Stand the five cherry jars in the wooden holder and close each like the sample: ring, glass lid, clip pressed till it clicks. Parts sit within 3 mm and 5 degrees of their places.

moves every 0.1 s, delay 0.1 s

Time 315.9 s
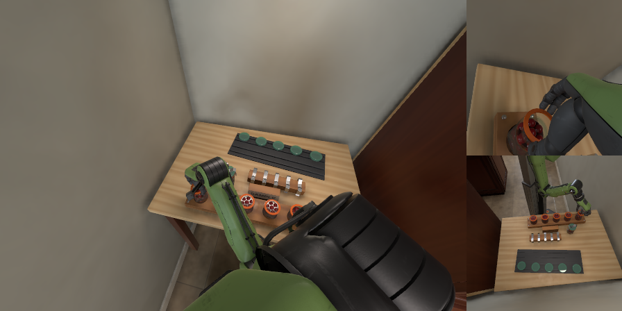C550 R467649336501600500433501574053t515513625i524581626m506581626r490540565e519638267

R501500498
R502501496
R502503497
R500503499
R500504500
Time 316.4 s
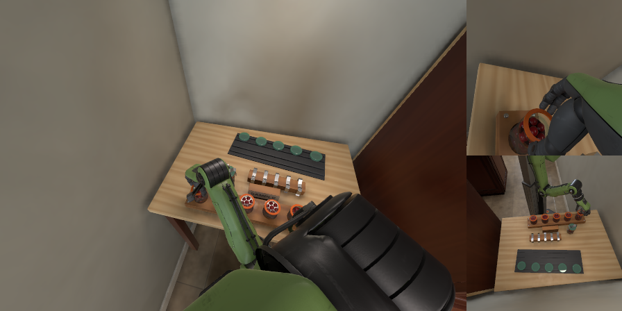C550 R468649335500600500433501574052t515513625i524581626m506580626r490540565e519638266

R500505500
R500504500
R500503500
hold
Rt500499500i500501500m500501500r500500501
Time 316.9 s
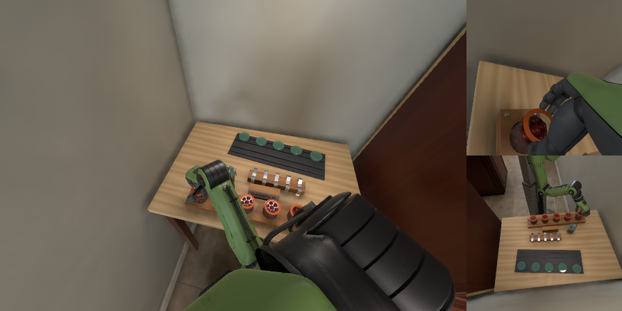C550 R468651335501600500433501574052t515513625i524581626m506580626r490540565e520638265

Rt500498500i500502500m500502500
hold
hold
Rm500501500
R500501500
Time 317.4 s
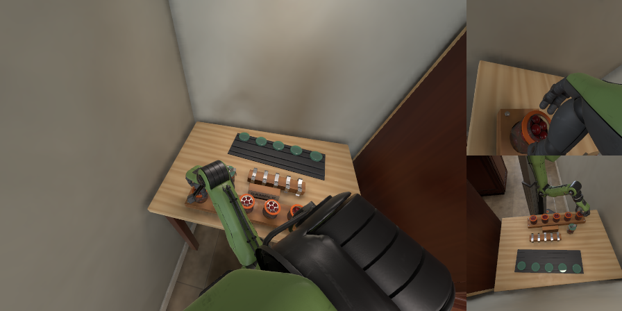C550 R468651335501600500433501574056t515511625i524583626m506582625r490540566e520638265

R500503500
R500504499
R500504499
R499503500
R499503500
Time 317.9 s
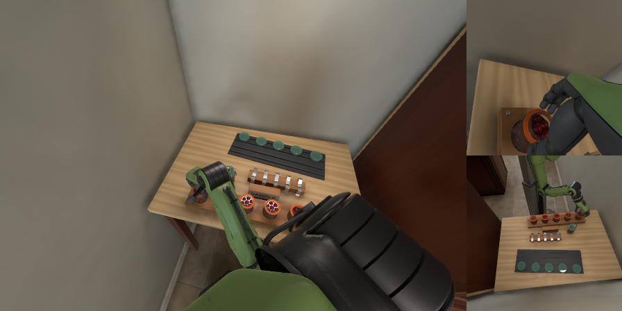C550 R468653335501600500433501574056t515511625i524583626m506583625r490540566e521638264

hold
hold
hold
Rt500497500i500503500m500503500
hold
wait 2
